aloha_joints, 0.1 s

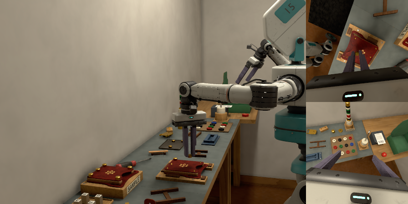R joints 77 63 -34 122 -102 111 49, 462 -330 1132, 57 -3 -82, -6 -100 0, 128. L joints 67 98 -66 107 -86 90 150, 329 522 926, 1 0 -100, 63 78 0, 16. Torso joints 337. Base. Camera -331 1575 1338, 61 -77 -16, -79 -62 -4
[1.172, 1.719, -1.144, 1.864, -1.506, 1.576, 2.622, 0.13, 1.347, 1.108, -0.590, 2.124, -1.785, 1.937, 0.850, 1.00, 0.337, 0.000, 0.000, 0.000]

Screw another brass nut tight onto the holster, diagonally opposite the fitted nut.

[1.219, 1.794, -1.221, 1.865, -1.496, 1.554, 2.723, 0.05, 1.342, 1.110, -0.590, 2.128, -1.786, 1.934, 0.851, 1.00, 0.338, 0.000, 0.000, 0.000]
